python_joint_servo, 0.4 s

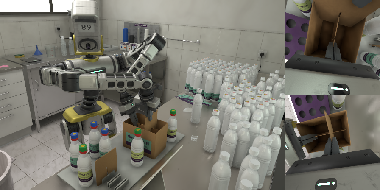R joints 100 2 -97 69 -68 77 -44, 458 97 199, -9 25 -97, 95 32 0, 2. L joints 125 9 -132 129 -107 61 139, 370 87 124, 45 15 -88, 33 -94 1, 2. Torso joints 455. Base. Camera 1136 -493 687, -72 58 -38, 62 79 3
right.servo_j([1.743, 0.029, -1.688, 1.204, -1.185, 1.337, -0.765])
right.gripper.move(0.002)
left.servo_j([2.184, 0.153, -2.312, 2.259, -1.859, 1.060, 2.426])
left.gripper.move(0.002)
torso.move(0.455)
base.move(0.000, 0.000, 0.000)

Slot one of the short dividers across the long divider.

right.servo_j([1.654, 0.022, -1.740, 1.209, -1.248, 1.253, -0.770])
right.gripper.move(0.000)
left.servo_j([2.184, 0.153, -2.312, 2.258, -1.859, 1.059, 2.426])
left.gripper.move(0.000)
